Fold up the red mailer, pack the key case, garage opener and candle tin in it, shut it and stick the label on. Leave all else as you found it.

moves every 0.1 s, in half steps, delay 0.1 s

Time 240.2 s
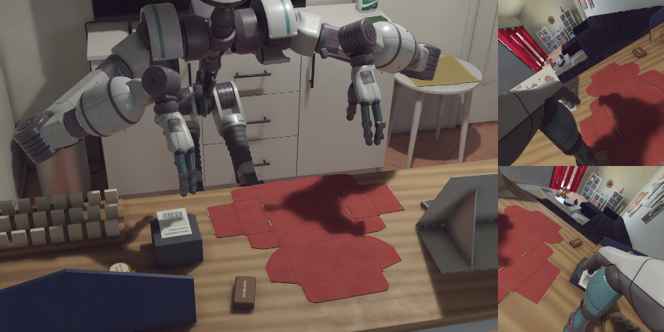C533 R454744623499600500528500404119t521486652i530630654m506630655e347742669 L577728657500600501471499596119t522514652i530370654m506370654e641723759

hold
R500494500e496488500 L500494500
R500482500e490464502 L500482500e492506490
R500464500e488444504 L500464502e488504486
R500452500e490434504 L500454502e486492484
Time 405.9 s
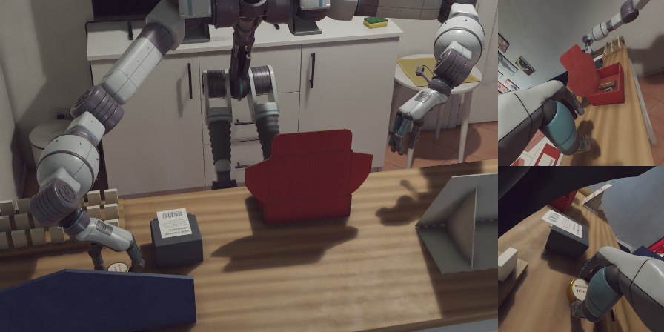C533 R416775562500600501600500496046t521523653i530591655m505587654e392720668 L609742656485598486572521567048t522476653i530408655m506408655e672685785

R500450500
R502418502e480472501
R506402508502502500500e476468503
R515402518500506500500e466478509
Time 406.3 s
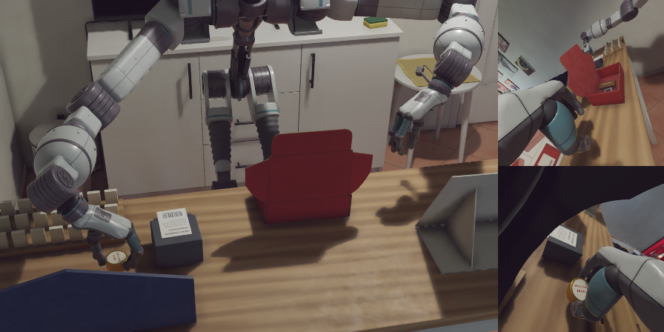C533 R416763562500600501600500496046t521523653i530591655m505587654e390717668 L609742656485598486572521567048t522476653i530408655m506408655e672685785

R525422529500508498500
R541452551500514498500
R556474570502520498500
R571490590502526498500
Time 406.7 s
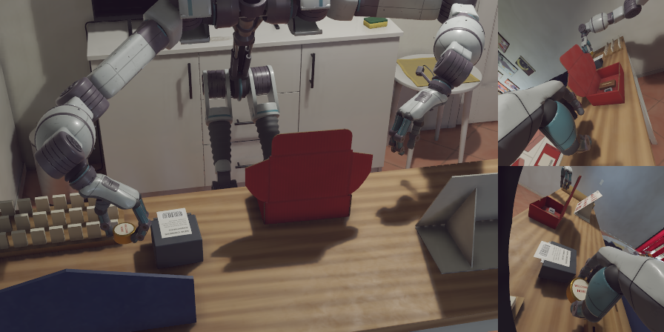C533 R425748572499600500599501485046t521523653i530591655m505587654e378718677 L609742656485598486572521566048t522476653i530408655m506408655e672685785

R579496600502530498500e430530580
R583500606502530498500e434520578
R585498606500530496500
R585498606500530496500
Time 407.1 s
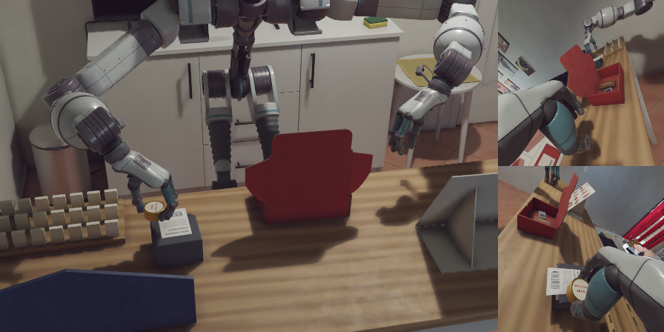C533 R440747591499600500594501467046t521523653i530591655m505586654e367722689 L609742656485598486572521566048t522476653i530408655m506408655e672685785

R585498604502532496500
R585500604502532498500
R585500604502530498500
R585498604502530498500
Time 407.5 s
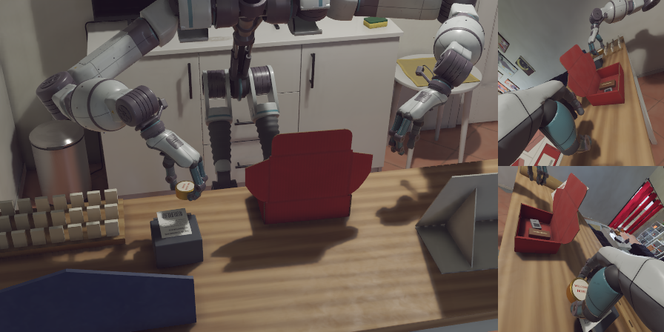C533 R460747616499600500583501444046t521523653i530591655m505586654e358724701 L609742656485598486572521567048t522476653i530408655m506408655e672685785

R585498602502530498500
R589498591502528498500
R594498575502526498500
R607500547502526498500
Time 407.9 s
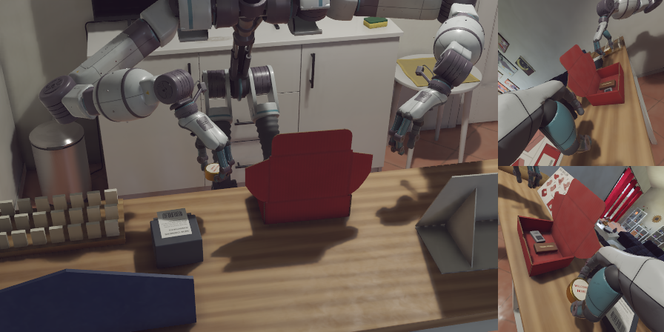C533 R479747635501600501569500427046t521523653i530591655m505586654e363730698 L609742656485598486572521566048t522476653i530408655m506408655e672685785

R621502522500526500500
R628504506500526500500
R626504502500524500500
R606506501500520500500
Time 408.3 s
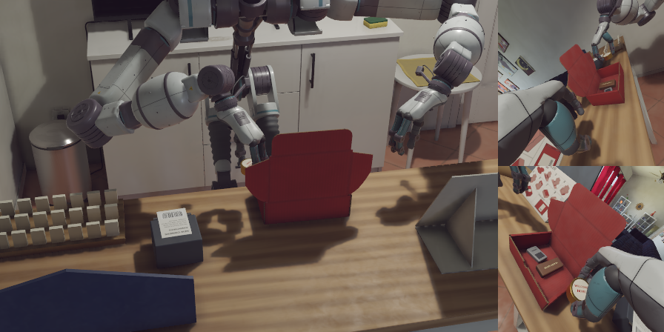C533 R505748638501600501554500416046t521523653i530591655m505586654e389743683 L609742656485598486572521567048t522476653i530408655m506408655e672685785

R580512500500516500500e589522461
R546536499500510500500e546520489
R520558495e510524514
R504578494e491530530
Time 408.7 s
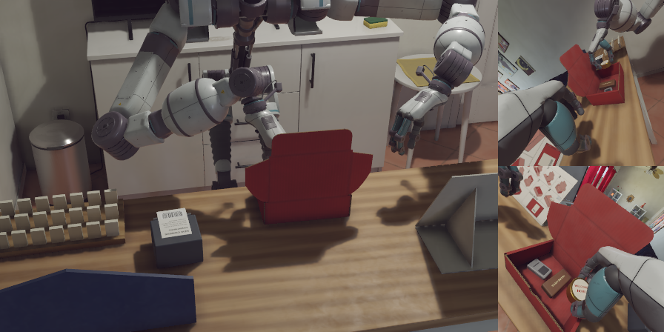C533 R516753638501600501546500411046t521523653i530591655m505586654e401747678 L609742656485598486572521567048t522476653i530408655m506408655e672685785

R500582494e485528534
R500572496e487524530
R500556498e491518524
R500540498e493512518
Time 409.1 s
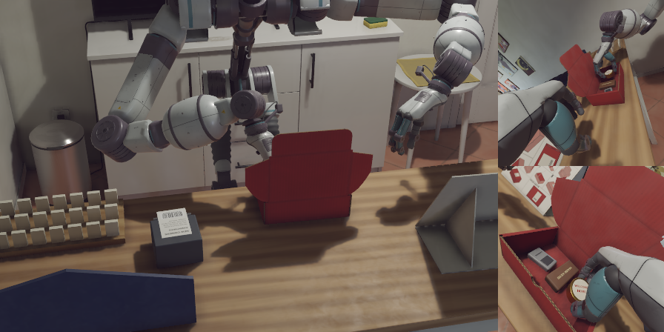C533 R517769637501600501547500412046t521523653i530591655m505586654e399753686 L609742656485598486572521567048t522476653i530408655m506408655e672685785

R500532500e494510514
R500518500e498506508
Re498502504
hold
